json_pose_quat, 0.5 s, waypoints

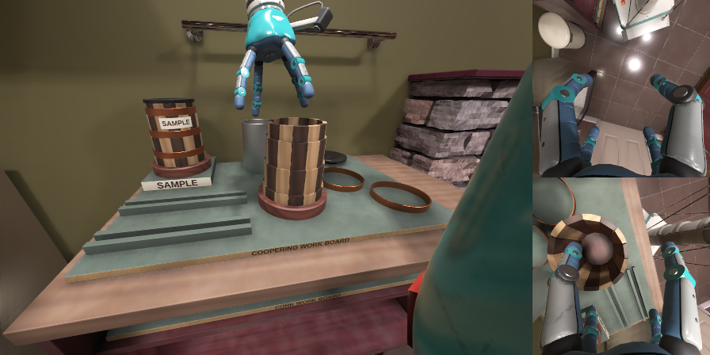R 366 -327 237, -24 6 -97, 16 99 2, 126, tips 0 -73 124, 73 0 123, 0 72 123, -69 0 126. L 314 359 282, 1 -1 -100, -89 -46 0, 102, tips 0 58 123, 58 0 123, 0 -58 123, -58 0 123. Base. Head -46 26. Camera 140 -66 255, 62 -65 -43, -72 -69 0
{"right": {"position": [0.366, -0.327, 0.237], "rotation": [0.125, -0.080, -0.989, -0.022], "gripper": 0.126, "thumb": [0.000, -0.073, 0.124], "index": [0.073, 0.000, 0.123], "middle": [0.000, 0.072, 0.123], "ring": [-0.069, 0.000, 0.126]}, "left": {"position": [0.314, 0.359, 0.282], "rotation": [0.003, 0.854, -0.520, 0.006], "gripper": 0.102, "thumb": [0.000, 0.058, 0.123], "index": [0.058, 0.000, 0.123], "middle": [0.000, -0.058, 0.123], "ring": [-0.058, 0.000, 0.123]}, "base": [0.000, 0.000, 0.000], "head": [-0.807, 0.449]}

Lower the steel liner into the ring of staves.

{"right": {"position": [0.400, -0.350, 0.242], "rotation": [0.076, -0.082, -0.994, -0.005], "gripper": 0.114, "thumb": [0.000, -0.064, 0.123], "index": [0.063, 0.000, 0.124], "middle": [0.000, 0.063, 0.123], "ring": [-0.064, 0.000, 0.123]}, "left": {"index": [0.058, 0.000, 0.124], "middle": [0.000, -0.058, 0.124], "ring": [-0.058, 0.000, 0.124]}}
